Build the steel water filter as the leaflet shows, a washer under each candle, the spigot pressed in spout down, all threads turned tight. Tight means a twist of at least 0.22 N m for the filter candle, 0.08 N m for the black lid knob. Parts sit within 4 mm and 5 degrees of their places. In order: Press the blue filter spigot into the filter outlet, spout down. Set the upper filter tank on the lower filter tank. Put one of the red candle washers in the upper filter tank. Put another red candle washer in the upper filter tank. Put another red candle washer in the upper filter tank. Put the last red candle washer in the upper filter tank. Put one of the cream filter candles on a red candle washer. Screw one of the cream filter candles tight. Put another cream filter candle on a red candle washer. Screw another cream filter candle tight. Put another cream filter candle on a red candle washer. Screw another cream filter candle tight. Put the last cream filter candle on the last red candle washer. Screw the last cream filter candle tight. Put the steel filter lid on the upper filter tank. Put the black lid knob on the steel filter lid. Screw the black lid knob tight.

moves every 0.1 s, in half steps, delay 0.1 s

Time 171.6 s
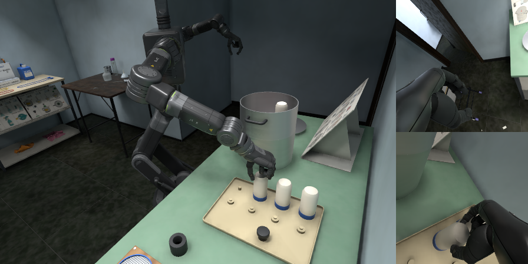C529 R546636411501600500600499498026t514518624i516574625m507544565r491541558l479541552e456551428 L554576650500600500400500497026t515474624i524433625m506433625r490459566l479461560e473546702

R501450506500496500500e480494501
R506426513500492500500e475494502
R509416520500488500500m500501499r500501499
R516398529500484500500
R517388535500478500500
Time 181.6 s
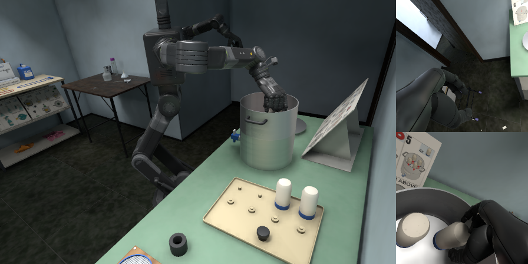C529 R568600462499600500572500431038t515511624i515583626m507543574r490540566l478539560e486538430 L554576650500600500400500497026t515474624i524433625m506433625r490459566l479461560e473546702

R500498498502394498500
R502498498500404498500
R502498498502410498500
R502500498502416500500
R502500498502418500500
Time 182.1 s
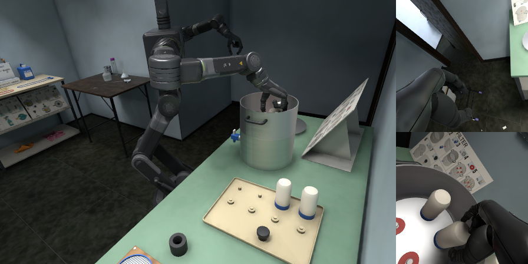C529 R568599462500600499599501510038t515511624i515583626m507543574r490540566l478539560e473544427 L554576650500600500400500497026t515474624i524433625m506433625r490459566l479461560e473546702

R504498499502418500500
R504498499502416498500
R502498500500412498500
R502498502500410498500
R502498502500400500500
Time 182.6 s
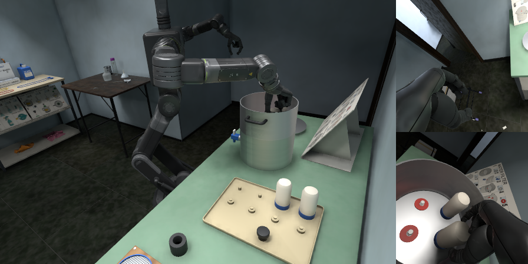C529 R568599462500600500568500574038t515511624i515583626m507543574r490540566l478539560e481542429 L554576650500600500400500497026t515474624i524433625m506433625r490459566l479461560e473546702

R502498502500390500500
R501498504502382500500e607486539
R501498504500380500500
R500498502500380500500
R500500502498380502500e598486562
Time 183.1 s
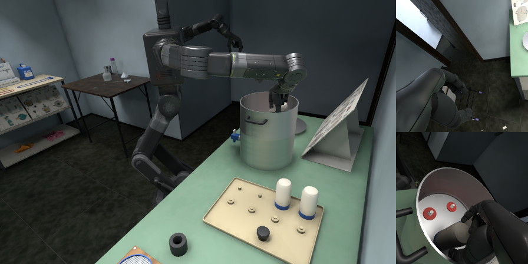C529 R569599462501600500478500598037t515511625i515583626m507543574r490540566l478539560e505539438 L554576650500600500400500497026t515474624i524433625m506433625r490459566l479461560e473546702

R498500502498378502500
R498496500498380502500t500501500i500499500e570482557
R498498500498408502500t500504500i500496500
R498498500498446502500
R496498497498478500500t500504500i500495500
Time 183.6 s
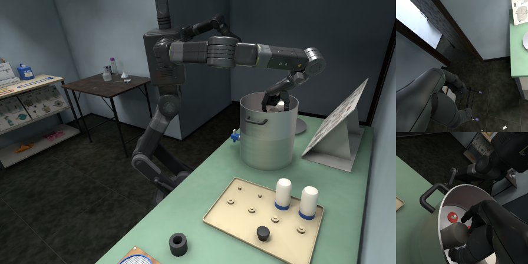C529 R569599463500600501409500542034t515513625i515581626m507543574r490540566l478539560e520537449 L555576650500600500400500497026t515474624i524433625m506433625r490459566l479461560e473546702

Rt500504500i500495500
R498498498i500495500
Rt500499500i500494500
Rt500502499i500496499
Rt501508499i501492499m500500498r500500498l500500499
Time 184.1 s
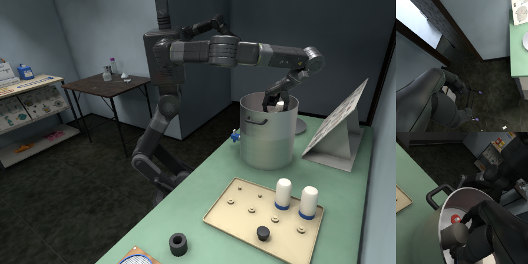C529 R569599463500600501407500537029t515515625i515576626m507543574r490540566l478539560e520536449 L554576650500600500400500497026t515474624i524433625m506433625r490459566l479461560e473546702

Rt501513498i501488497m500500497r500500497l501500497
R500498498500532500500i501487497m500500497
R500498498500578500500t501513498i501486497m500500497r500500497l501501497
R500498498500612500500m500500497r500500497e444506455
R500498498500620500500m500500497r500500497l500500498
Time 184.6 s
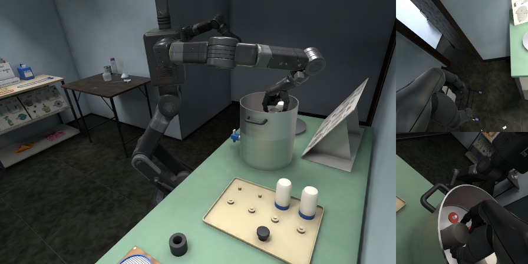C529 R569600462500600500424500565027t515517624i515575625m507543570r490540562l479540556e515538444 L554576650500600500400500497026t515474624i524433625m506433625r490459566l479461560e473546702

R500498498500622500500m500500497r500500497l500500498
R500498498500622500500e399502444
R501498496500624498500m500500497r500501497l500501498
R499498496500624498500
R499498496502614498500
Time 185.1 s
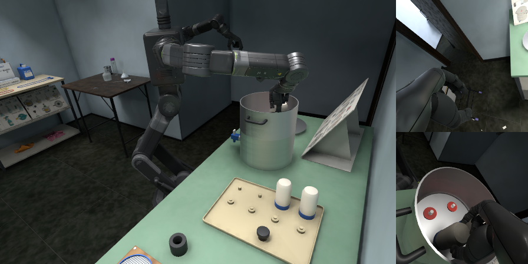C529 R569600462499600499518501598026t515518624i515575625m507543565r491541558l479540553e491539431 L554576650500600500400500497026t515474624i524433625m506433625r490459566l479461560e473546702

R498498498502606498500m500501498r499501498l500501499
R498498498500598498500
R498498498498592498500
R498498498500586498500m500501499r500502499l500501499
R498498500500584498500
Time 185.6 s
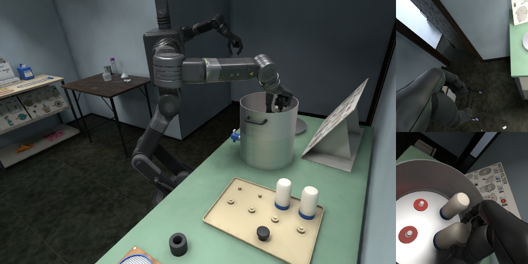C529 R569600462499600500587501550027t515518624i515575625m507544563r490542556l478541552e474543428 L554576650500600500400500497026t515474624i524433625m506433625r490459566l479461560e473546702

R498500500500584500500
R498498500500584500500
R500498500498588500500
R498498500498594500500
R498498500498600500500
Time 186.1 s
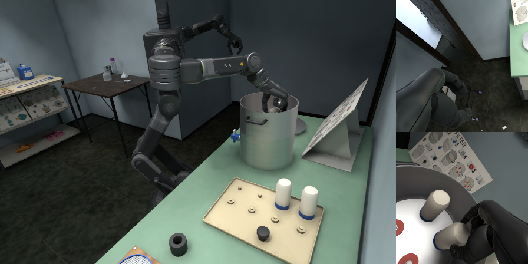C529 R569600462500600500598500479027t515518624i515575625m507545562r490543556l478542551e477543428 L554576650500600500400500497026t515474624i524433625m506433625r490459566l479461560e473546702

R500498500500610500500e589472524
R500498500500616500500
R500498500500622500500e613468544
R500500502500622502500e609472551
R500498502498620502500
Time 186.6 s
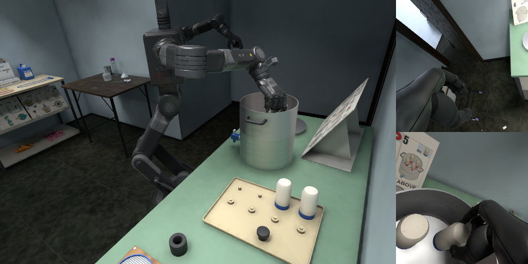C529 R568600462501600501537500407028t515517624i515574625m507545562r490543556l478542551e501536436 L554576650500600500400500497026t515474624i524433625m506433625r490459566l479461560e473546702

R500498502498620502500e587492554
R500498502500622502500e571486551
R500498502502614502500t500510499i501490499e559474550
R500498502502576500500t500503500i500496500
R500498502500534500500t500499500i500501500
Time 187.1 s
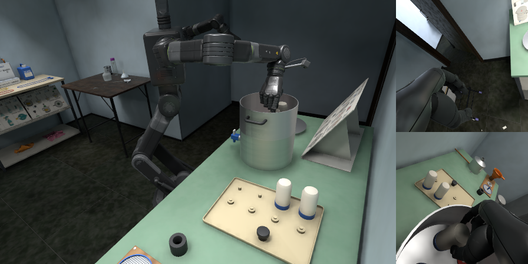C529 R568600462500600500443500418028t514517624i515575625m507545562r490543556l478542551e518533448 L554576650500600500400500497026t515474624i524433625m506433625r490459566l479461560e473546702

Rt501498500
Rt501498500i500501500
Rt501497500i500501500
Rt501495500i500506500m500499502r500499501l500499501
Ri500506500m500499506r500499502l501498504
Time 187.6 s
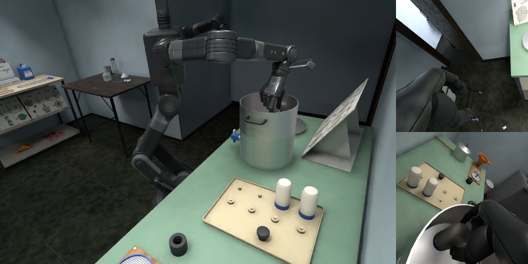C529 R568600462500600499437499423033t514514624i515578625m507545562r490543556l478542551e518533448 L554576650500600500400500497026t515474624i524433625m506433625r490459566l479461560e473546702

Rr500498506l500499503
Ri500501500m500500506r500499504l501498505
R498498500500492500500m500500506r500499507l500500503
R498498498500454500500r500499505l500500503e482488487
R498498498502412500500m500500503r500499503l500500502
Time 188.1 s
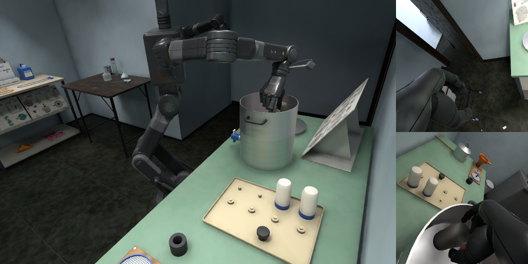C529 R568600462500600499441499420038t515510624i515583625m507544572r490541563l478540557e517532447 L554576650500600500400500497026t515474624i524433625m506433625r490459566l479461560e473546702

R498498498502386500500t500501500r500500502
R498498498500382500500r500500501e429498451
R498498498500380498500l501500501
R500498500500380498500
R500500500500380500500
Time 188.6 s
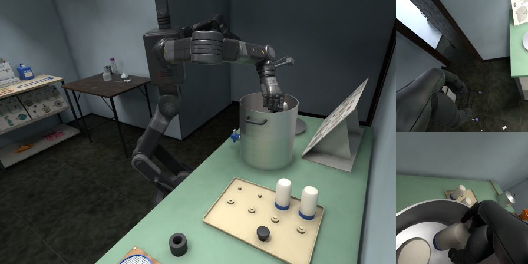C529 R568600462500600500533500406038t515511624i515583625m507544574r490540566l479540559e498533435 L554576650500600500400500497026t515474624i524433625m506433625r490459566l479461560e473546702

R500498500500382500500l500499501
R500498498500388498500
R500498498500394498500
R500498498502402498500
R502498498502408498500
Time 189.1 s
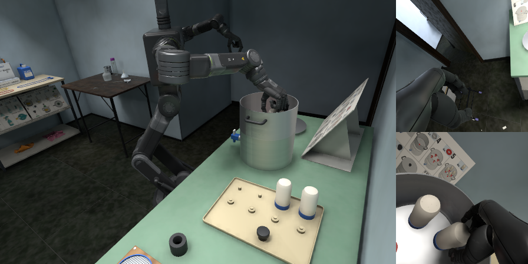C529 R568600462499600499597500475037t515511624i515583625m507544574r490540566l479539560e476542428 L554576650500600500400500497026t515474624i524433625m506433625r490459566l479461560e473546702

R502500498502414500500
R502498498502418500500
R502498498502418500500
R502498498502418498500
R502498500500414498500
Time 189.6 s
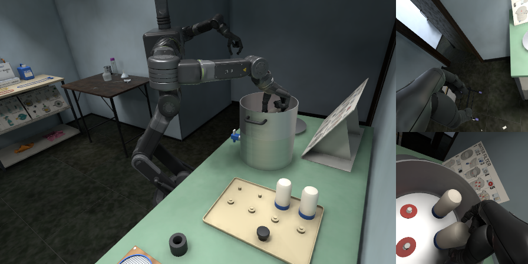C529 R568600462499600500589501546037t515511624i515583625m507544574r490540566l479539560e475543428 L554576650500600500400500497026t515474624i524433625m506433625r490459566l479461560e473546702

R502498500500410498500
R504498503500404500500
R502498502500392500500
R501498504502382500500
R501498504502380500500
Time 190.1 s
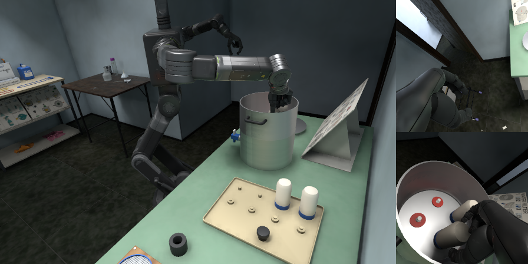C529 R569600462500600500525500597037t515511624i515583625m507544574r490540566l479539560e493540432 L554576650500600500400500497026t515474624i524433625m506433625r490459566l479461560e473546702

R502500502500380500500
R500500502498380500500e602494558
R498500502498382502500e590488560
R498498500498382502500
R498498500498398502500t500505500i501495500e554486547
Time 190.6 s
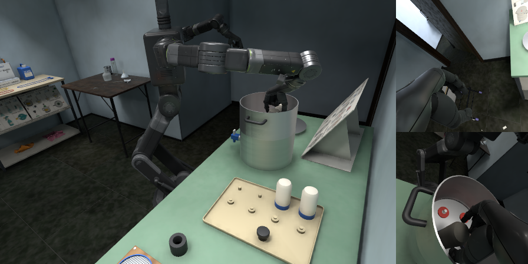C529 R569600462500600501430500571037t515511624i515583625m507544574r490540566l479539560e516538446 L554576650500600500400500497026t515474624i524433625m506433625r490459566l479461560e473546702

R498498500498434502500
R498496498498470500500i500495500
R498496498498490500500t500504500i500495500
Ri500495500
Rt500504500i500500499
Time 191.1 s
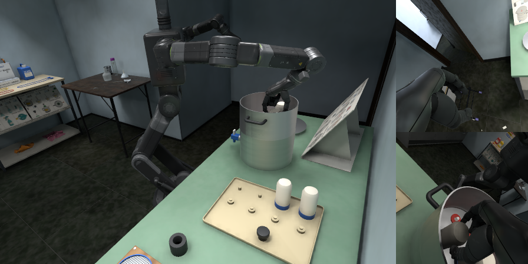C529 R569600462500600501407500537029t515517624i515577626m507544574r490540566l479539560e520537449 L554576650500600500400500497026t515474624i524433625m506433625r490459566l479461560e474547702

Rt500502500i500497500
Rt500506499i501491499m500500498r500500498l500501498
Rt501511498i502486498m500500497r500500497l501500497
R496500497t501511498i502486497m500500497r500500497l501501497
Rt501512498i502485497m500500497r500500497l501501497
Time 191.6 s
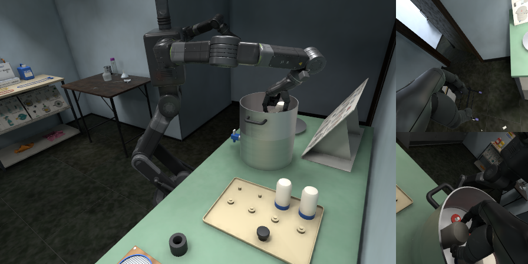C529 R569600462500600500407500537026t515519624i515576625m507544572r490540564l479539557e520537449 L554576650500600500400500497026t515474624i524433625m506433625r490459566l479461560e474547702

Ri501486498m500500497r500500497
Rm500500497r500500497l500500498
Rm500500497r500500497l500500498
hold
R498498498500504500500m500500497r500501497l500501498
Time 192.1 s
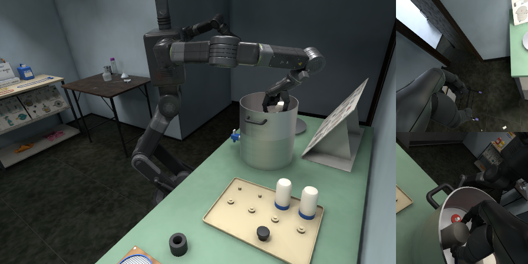C529 R569600462500600500407500537026t515518624i515576625m507544567r490540559l479540554e520537449 L554576650500600500400500497026t515474624i524433625m506433625r490459566l479461560e474547702

R499500496500542500500
R499500496500586500500m500500497l500501498
R499500496500614498500m500501498r499501499e437506450
R497500495500620498500
R497500495500622500500
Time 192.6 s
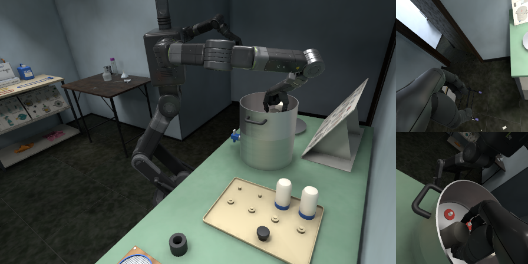C529 R569600462500600499442501582027t514519624i515576625m507545563r490541557l478542551e510538441 L554576650500600500400500497026t515474624i524433625m506433625r490459566l479461560e473546702

R497500495502624500500r500502499
R496500497502624498500e389508448
R496500497500622498500
R496500497500614498500t504512499
R496500497500604498500
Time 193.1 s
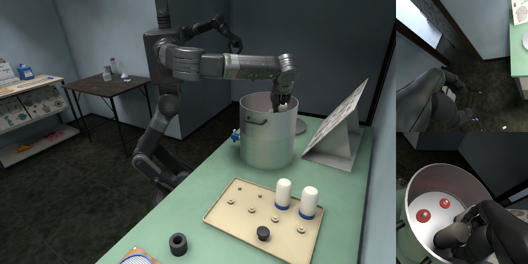C529 R569600462499600499541501591027t514519624i515576625m507545563r490543556l478542551e484541430 L554576650500600500400500497026t515474624i524433625m506433625r490459566l479461560e473546702

R496500499500596498500
R498500500502590500500
R498500502502586500500
R498500502500584500500
R498500502498584500500
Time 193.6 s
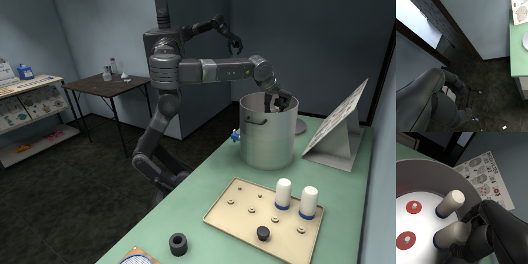C529 R568600461499600500594501534026t516519625i515576625m507545563r490543556l478542551e473543427 L554576650500600500400500497026t515474624i524433625m506433625r490459566l479461560e473546702

R498500502500586500500
R498500502500590498500
R500500502498596498500
R500500502498602500500t500511498e575478515 Le500500502
R502500502500610500500
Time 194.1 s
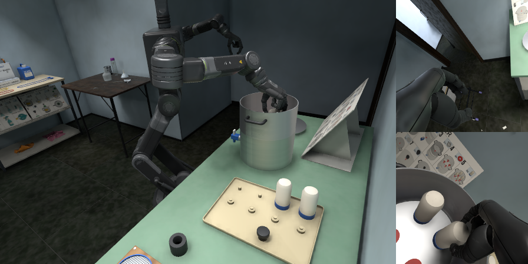C529 R568600461500600500591500459026t516519625i515576625m507545563r490543556l478542551e481542429 L554576650500600500400500497026t515474624i524433625m506433625r490459566l479461560e473546702

R502500502500616500500e610464537
R502500502498622502500
R500498502498624502500
R502500502498624502500
R502500500500622502500t502514498i501488498e585494553
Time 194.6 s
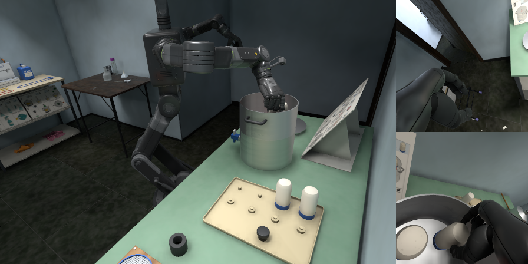C529 R568600462501600501513500401027t514518624i515575625m507545563r490543556l478542551e506536439 L554576650500600500400500497026t515474624i524433625m506433625r490459566l479461560e474547702

R500500500500622502500e575486554
R500500500500606502500t502509499i501492499e559472550
R500498500498566502500t501502500i501498500
Rt500499500i500501500
Rt501498500i500501500
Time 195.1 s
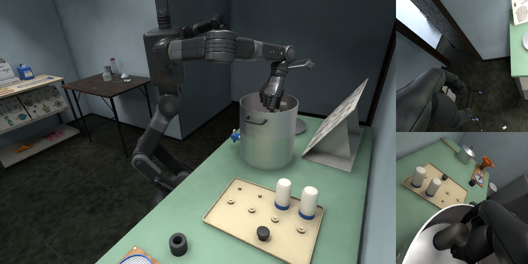C529 R568600462500600499438500422029t513517624i515576626m507545563r490543556l478542551e518532448 L554576650500600500400500497026t515474624i524433625m506433625r490459566l479461560e473546702

Rt501498500i500502500
R500500500t501498500i500502500
Rt501494500i500506500m500499503r500499502l500499501
Rt501496500m500499507r500500504l501497503
Rm500498507r500499504l500498505
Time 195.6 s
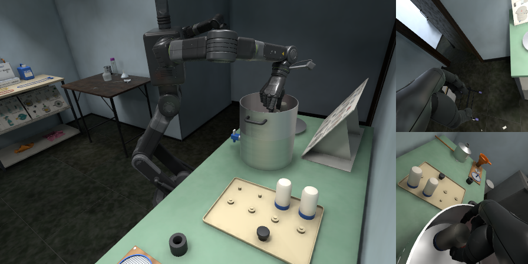C529 R568600462500600499437499422036t514512624i515581626m507544565r490543557l478541552e518532448 L554576650500600500400500497026t515474624i524433625m506433625r490459566l479461560e473546702

Rm500500506l500499503
R498498500502486500500m500500505r500497504l500500502
R498498500502446500500r500498504l501500502
R498498498500406500500r500499505e457490467
R496498497500384500500r500500502l501500502
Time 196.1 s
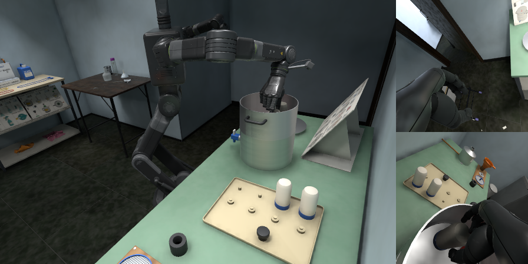C529 R568600462500600500457500410038t515510624i515583626m507543574r490540564l479539557e514532445 L555576650500600500400500497026t515474624i524433625m506433625r490459566l479461560e473546702

R496498497500382498500r500500502l500500502e425498450
R496498499500382498500
R498498500500380500500l500500502
R498500500500382500500
R500498498500382498500
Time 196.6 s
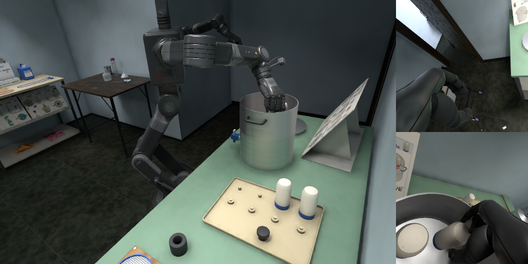C529 R568600462499600500555500417038t515510624i515583626m507543574r490540566l479539559e492535432 L554576650500600500400500497026t515474624i524433625m506433625r490459566l479461560e473546702

R500498498500388498500
R500498498500394498500
R502498498502404498500
R502498498502410500500
R503500496502414500500
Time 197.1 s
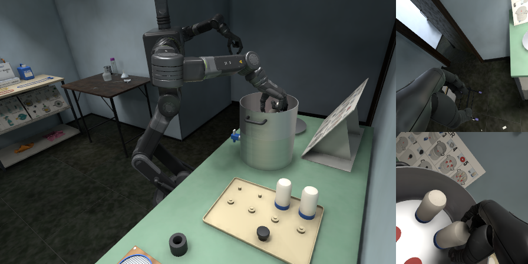C529 R568600462500600499600500493038t515510624i515583626m507543574r490540566l479539560e473543428 L554576650500600500400500497026t515474624i524433625m506433625r490459566l479461560e473546702

R504498499502416500500
R504498499502418498500
R502498498502418498500
R502498498500414500500
R502498500500408500500
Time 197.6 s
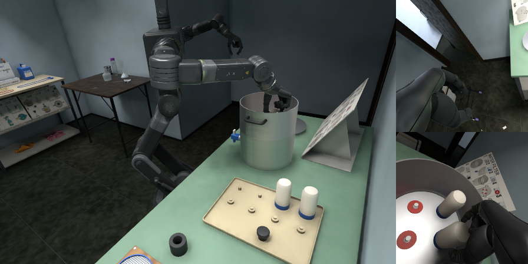C529 R568600461500600500580500560038t515510624i515583626m507543574r490540566l479539560e477542428 L554576650500600500400500497026t515474624i524433625m506433625r490459566l479461560e473546702

R504498503500400500500
R502498502502390500500
R501498504502382500500
R501498504502380500500
R500500502500380500500
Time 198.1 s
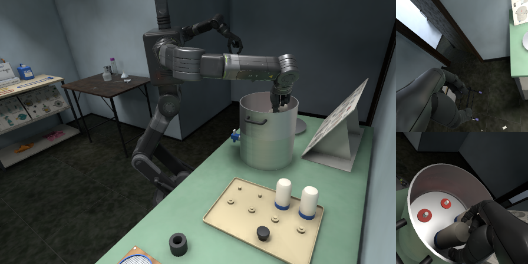C529 R568600462500600500500500600036t515512625i515583626m507543574r490540566l479539560e500540435 L554576650500600500400500497026t515474624i524433625m506433625r490459566l479461560e473546702

R500500500500380500500e596492559
R498500500498380500500
R498496500498380500500e572484556
R498498502498404502500t500504500i500495500
R498496500498442502500
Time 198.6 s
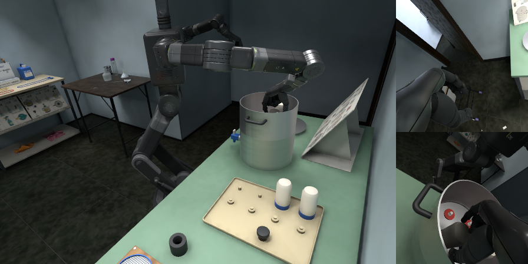C529 R569600462500600501415500553037t515511624i515583626m507543574r490540566l479539560e519537448 L554576650500600500400500497026t515474624i524433625m506433625r490459566l479461560e473547702

R498498498498476500500t500504500i500495500
R498500498498492500500t500504500i500495500
Rt500504500i500494500
Rt500504500i500499500
Rt500500499
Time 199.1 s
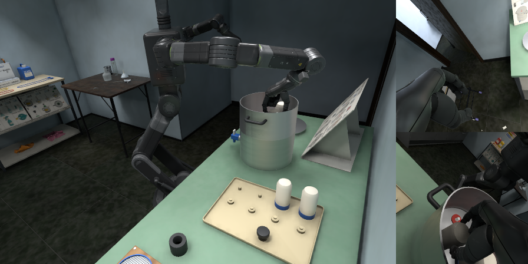C529 R568600462500600501407500537028t515517625i515576626m507543574r490540566l479539560e520537449 L554576650500600500400500497026t515474624i524433625m506433625r490459566l479461560e473547702

R498498500500510500500t500504499i501494499r500500499l500500499
R498498500500550500500t500509499i501488498m500500497r500500497l500500497
R498500498498592500500t501513498i502485497l501500497
R498498498500616500500m500500497r500500497l501501497e435508450
R498498498500620498500m500500497r500500497l501501497
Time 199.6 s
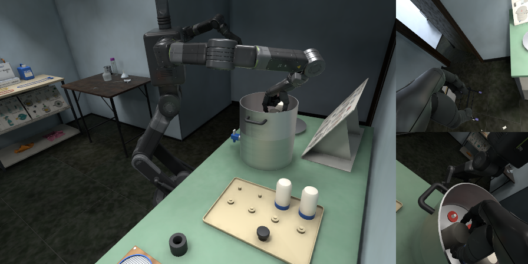C529 R568600462500600499430500572026t514518624i515575625m507543571r490540564l479539557e513539443 L554576650500600500400500497026t515474624i524433625m506433625r490459566l479461560e473546702

R498498498500622498500m500500497r500500497e402498442
R498498500500622498500m500500497r500500497l500500498
R498498500502622498500
R498498500502620498500t503512499m500500497r500501497l500500498
R498498500500610498500
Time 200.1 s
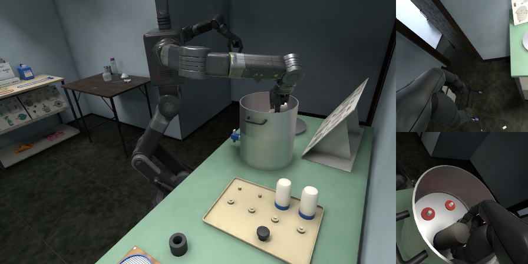C529 R569600462499600500526500596026t514518624i516575625m507544567r490540559l479540554e488541431 L554576650500600500400500497026t515474624i524433625m506433625r490459566l479461560e473547702

R498498500500600500500i501486498m500500497l500501498
R498498502500594500500m500501498r500501498
R498500502500588498500
R498500502498584498500
R497500504498584500500t503512498m500501499r499502499l500501499
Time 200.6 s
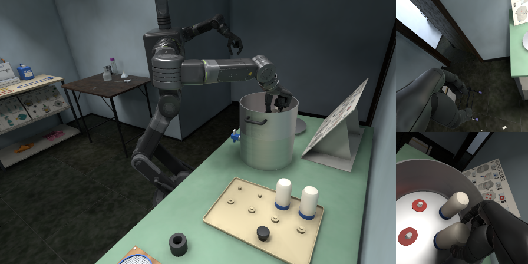C529 R568600462499600500589500545027t515518624i515575625m507544564r490541556l478541551e474544428 L554576650500600500400500497026t515474624i524433625m506433625r490459566l479461560e474547702

R497500504500584500500
R500500502500584500500
R500498502498588500500e534486505
R499498504498594500500
R501500504498602500500e576472516 Le498496502
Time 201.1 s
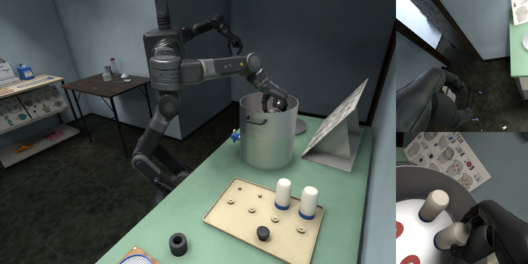C529 R568600462500600501596501473027t515519624i515576626m507545563r490543556l478542551e478542428 L554576649500600500400500497026t515474624i524433625m506433625r490459566l479461560e473546702

R502500502498612500500
R502498502496606501500e600468532
R502498502496578501500
R502498502498546502500
hold
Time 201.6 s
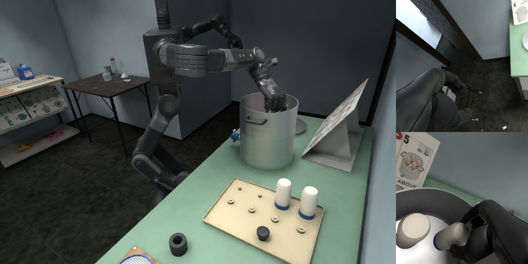C529 R568600462500600500548500412027t515518624i515575626m507545563r490543556l478542551e497537434 L554576650500600500400500497026t515474624i524433625m506433625r490459566l479461560e473546702

hold
hold
hold
Rt504514498i501484497
R502500502500508500500t505526494i503473493m500499501r500500501l501500501
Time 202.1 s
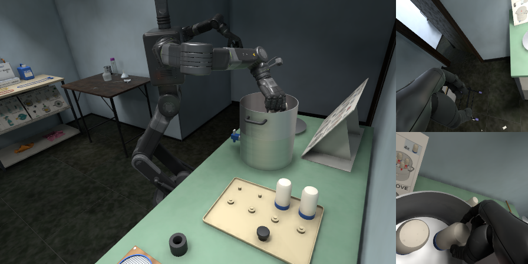C529 R568600462500600500544500410027t515518624i515575626m507545563r490543556l478542551e498537434 L554576650500600500400500497026t515474624i524433625m506433625r490459566l479461560e473546702

R502500502500518500500t506537487i506463486
R500502502500524500500t505537487i506463486
R502502502500526500500t505538487i507461486
R502502502500528500500t504538487i507461485m500501499r500500499
R502502500500528500500
